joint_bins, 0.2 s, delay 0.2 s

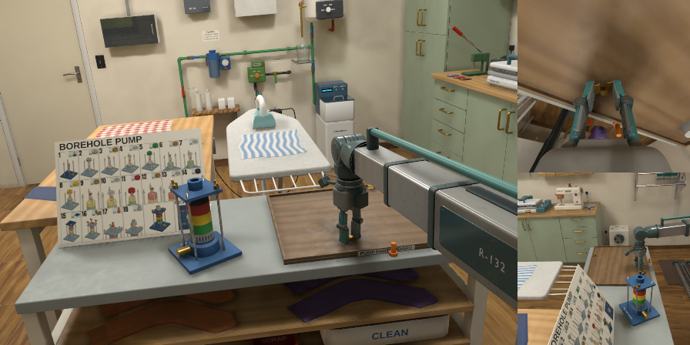R joints -6 87 138 138 0 -87 -25, 781 81 23, 0 0 -100, 52 -85 0, 30. Torso joints 663. Camera -205 356 581, 94 -5 -35, -9 -99 -8

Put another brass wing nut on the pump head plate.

127 136 129 129 129 120 128 59 128
